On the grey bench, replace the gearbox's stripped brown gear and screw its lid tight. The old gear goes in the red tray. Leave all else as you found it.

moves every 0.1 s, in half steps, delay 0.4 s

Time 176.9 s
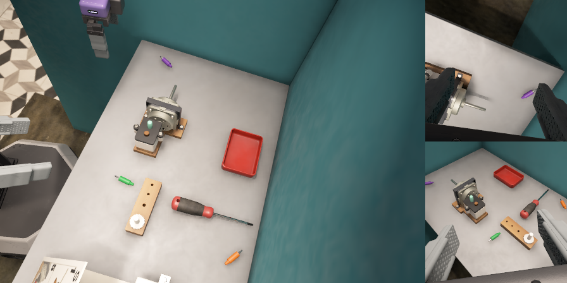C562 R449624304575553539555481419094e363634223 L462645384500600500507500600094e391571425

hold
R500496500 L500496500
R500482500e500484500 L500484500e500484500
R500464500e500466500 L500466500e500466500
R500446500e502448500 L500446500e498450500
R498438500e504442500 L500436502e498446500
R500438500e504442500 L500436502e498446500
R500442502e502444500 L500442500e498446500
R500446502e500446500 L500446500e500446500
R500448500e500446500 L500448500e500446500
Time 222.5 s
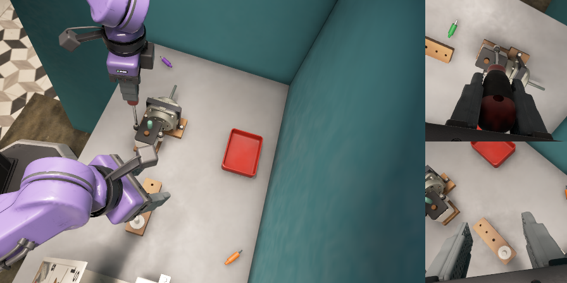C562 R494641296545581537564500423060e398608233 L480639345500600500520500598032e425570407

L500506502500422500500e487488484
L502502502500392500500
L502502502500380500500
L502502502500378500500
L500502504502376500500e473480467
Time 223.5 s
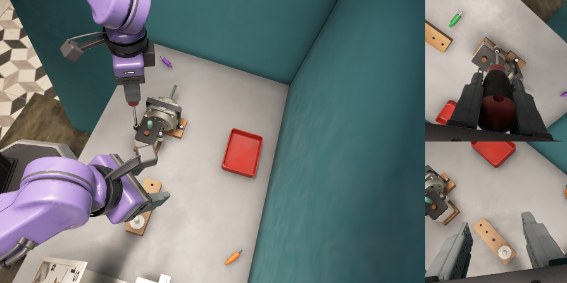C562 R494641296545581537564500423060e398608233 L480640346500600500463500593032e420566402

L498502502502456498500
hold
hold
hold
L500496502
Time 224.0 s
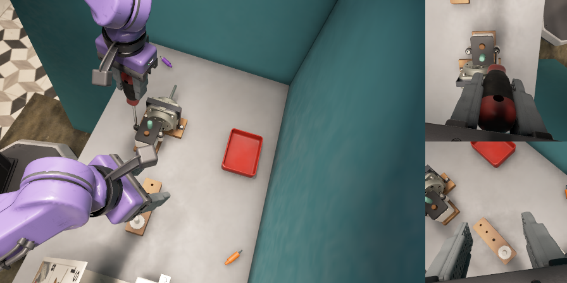C562 R494641296545581537564500423060e398608233 L480640346500600500408500539032e415564395

L502488500500504500500
L510484498500518500500
L520482493500534502500e524518509
L534488487500546502500e538534505
L547492482500550500500
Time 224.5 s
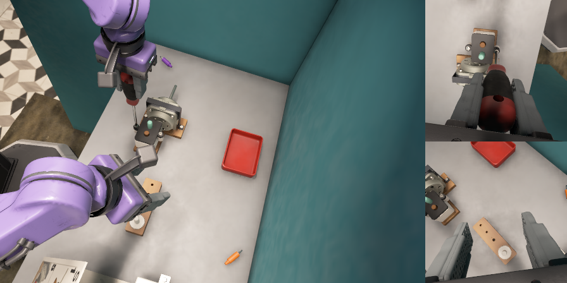C562 R494641296545581537564500423060e398608233 L480640346500600500407500536032e414564395

L559500482500550500500
L561506484500550500500
L552510488500550500500
L538512491498554498500
L520508493498578498500
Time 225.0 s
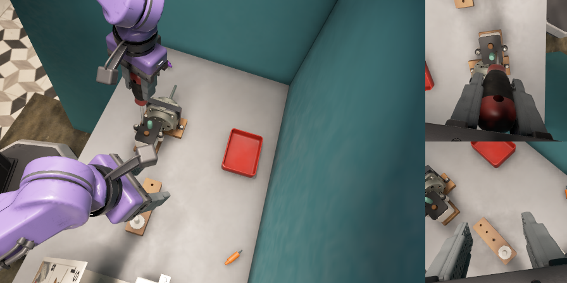C562 R494641296545581537564500423060e398608233 L487637343499600500422499562032e422571395

L508504496498606498500
L502500498500628500500
L498498498500636500500
L498498498500638500500e517516519
L498498498500638500500
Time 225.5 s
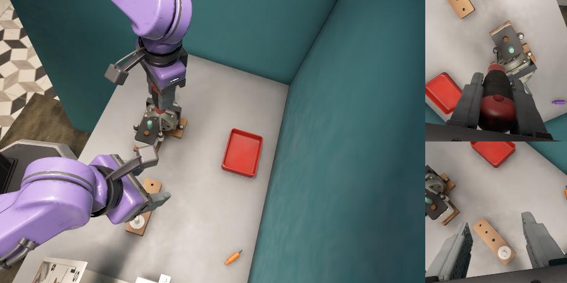C562 R494641296545581537564500423060e398608233 L495639341500600500462500593032e428580393

L498500498500638500500
L498500500500638500500
L496500500500638500500
L496500500500638500500
L496498500500638500500
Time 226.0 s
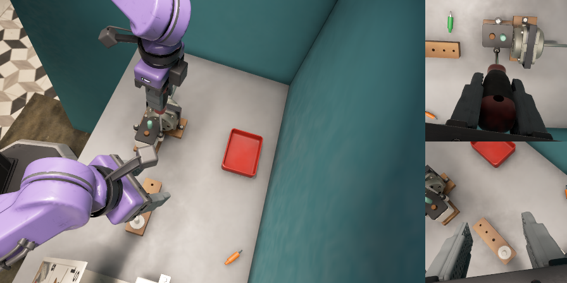C562 R494641296545581537564500423060e398609233 L494639341500600500558500581032e431583396

L496500502500638502500e515520519
L496498502500638500500
L498502502500630500500
L498508502500592500500
L498516500500542500500
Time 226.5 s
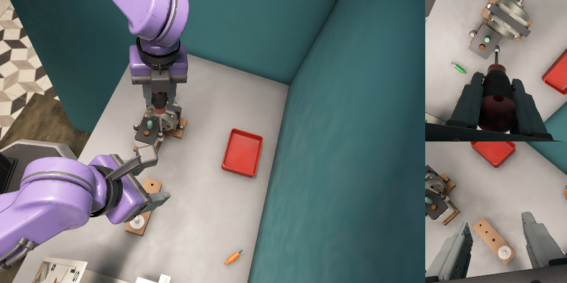C562 R494641296545581537564500423060e398608233 L494639341500600500600500492032e434586400

L500514500500470500500
L502508498500412500500e494494494
L502504498500376500500e492488486
L502504498500362500500
L504502500500358500500
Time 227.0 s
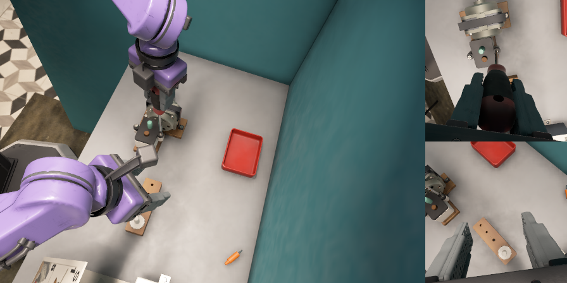C562 R494641296545581537564500423060e398608233 L493641341500600500581500441032e436588402

L502502500502358500500
L502502502502358500500
L502502502502360500500e489490482
L502502502500360500500
L502502502500360500500
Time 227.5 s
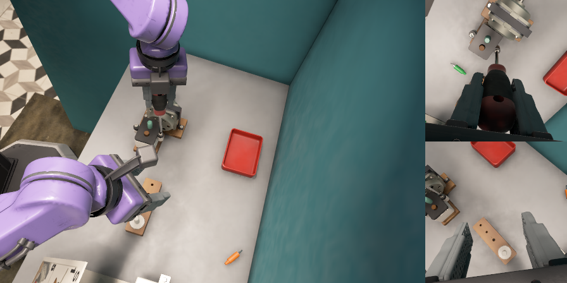C562 R494641296545581537564500423060e398608233 L494641341500600500597500523032e434586400

L502502504500360500500
L502502504500360500500
L500502502502360500500
L500502502502360500500
L500502502502360500500
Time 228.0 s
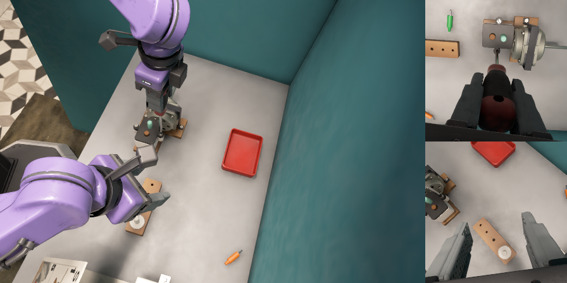C562 R494641296545581537564500423060e398608233 L495641341500600500519500598032e430582395

L500502504500368500500e490492486
L500502504500406500500
L500502502500450500500
hold
hold
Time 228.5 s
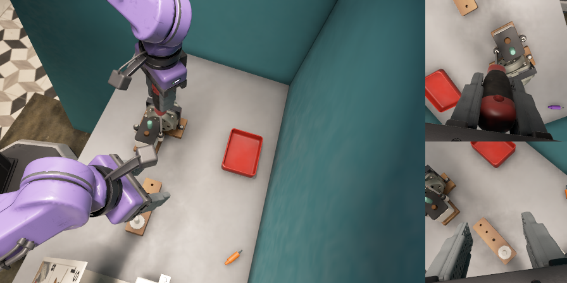C562 R494641296545581537564500423060e398608233 L495641341500600500426500567032e427580391

hold
L500498500
L500494500502508500500
L500492500502546500500
L500492500500590500500
L500496498500622500500
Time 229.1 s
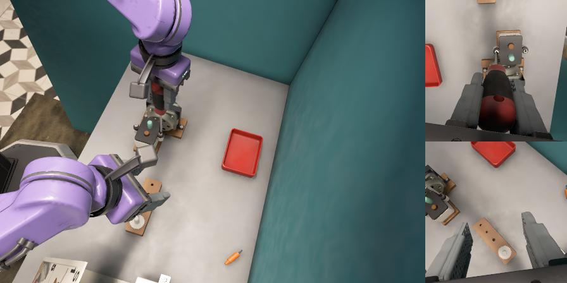C562 R494641296545581537564500423060e398608233 L495641342500600500413500549032e427579391

L500498498500634500500
L500498498500636500500
L500498498500638502500e515514521
L498500498500638502500
L498500498500636500500
